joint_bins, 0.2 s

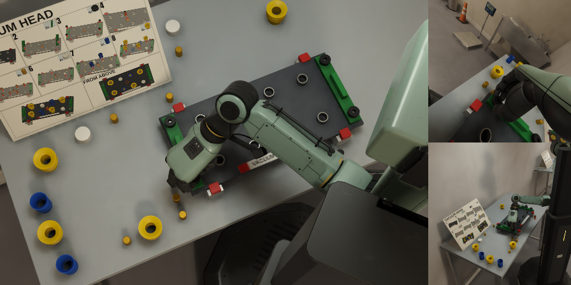R joints -78 -9 108 35 -86 -70, 31 351 927, 0 0 -100, -86 51 0, 18, tips 16 35 148, 31 72 149, 9 72 149, -13 50 70. Torso joints 837. Base. Camera -296 164 2245, 30 13 -94, 41 -91 1

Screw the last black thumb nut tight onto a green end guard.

121 115 140 112 157 172 4 129 128 127 128 128 128 128 128 128 128 129 126 128 128 128 128
